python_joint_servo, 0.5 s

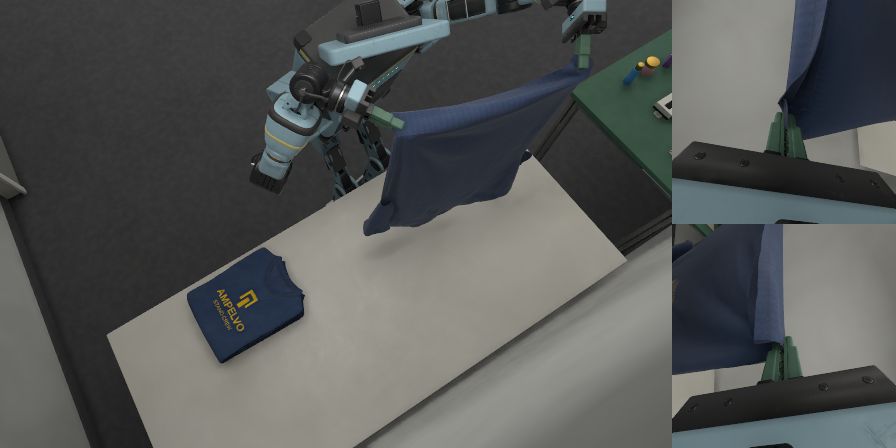R joints 141 49 -47 95 84 -87 -61, 447 -259 766, 88 41 -24, 23 8 97, 3. L joints 145 26 -69 49 -72 68 -99, 613 147 762, 67 -68 -31, -23 22 -95, 3. Torso joints 464. Base. Camera 804 -687 1623, -30 20 -93, 66 75 -5
right.servo_j([2.466, 0.853, -0.812, 1.650, 1.473, -1.510, -1.067])
right.gripper.move(0.003)
left.servo_j([2.535, 0.447, -1.196, 0.863, -1.255, 1.185, -1.722])
left.gripper.move(0.003)
torso.move(0.464)
base.move(0.000, 0.000, 0.000)

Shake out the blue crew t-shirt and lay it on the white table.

right.servo_j([2.584, 0.761, -0.847, 1.456, 1.469, -1.550, -1.144])
right.gripper.move(0.000)
left.servo_j([2.664, 0.231, -1.171, 0.398, -1.232, 1.312, -1.920])
left.gripper.move(0.000)
